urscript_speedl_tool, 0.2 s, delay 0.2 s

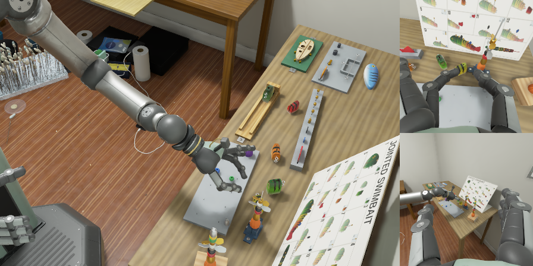R -310 661 416, 93 7 36, 37 -15 -92, 126, tips 0 -75 145, 23 74 147, 0 74 147, -23 74 147. L 132 941 663, 78 55 -29, -37 3 -93, 27, tips 0 24 145, 23 -102 129, 0 -22 147, -23 -102 129. Base. Camera 1075, 2 75 66, 100 -3 0

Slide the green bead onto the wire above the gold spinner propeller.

speedl(in_tool([0.000, 0.000, 0.000, 0.00, 0.00, 0.00]), a=5) # right
rq_move(0) # right
set_thumb([0.000, 0.000, 0.000]) # right
set_index([0.000, 0.000, 0.000]) # right
set_middle([0.000, 0.000, 0.000]) # right
set_ring([0.000, 0.000, 0.000]) # right
speedl(in_tool([-0.148, -0.137, 0.005, -0.02, 0.00, 0.12]), a=5) # left
rq_move(199) # left
set_thumb([0.000, 0.000, 0.000]) # left
set_index([0.000, 0.000, 0.000]) # left
set_middle([0.000, 0.000, 0.000]) # left
set_ring([0.000, 0.000, 0.000]) # left
set_base([0.000, 0.000, 0.00])
